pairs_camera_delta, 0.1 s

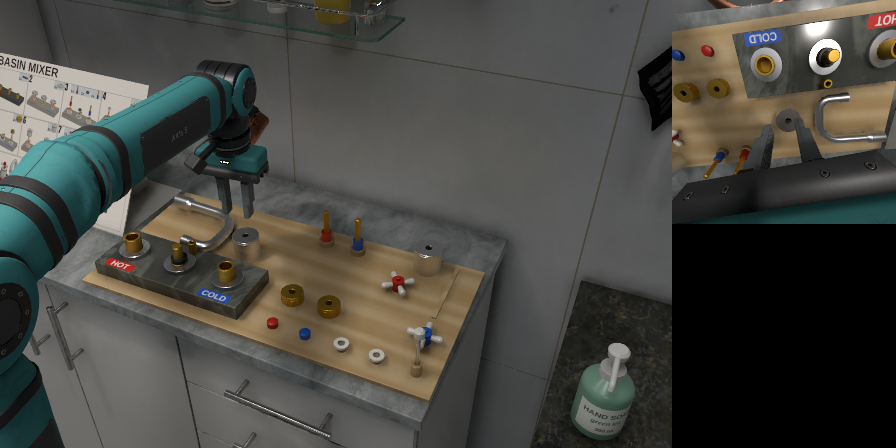R -172 -28 1151, 1 81 59, -95 -18 27, 30. Base. Camera 779, -1 -81 -58

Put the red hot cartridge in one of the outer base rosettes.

position x=+58 y=-11 z=+18 rotation rx=-0.1 ry=-2.9 rz=-2.0 | base forward=+0 left=+0 turn_left=+0.0
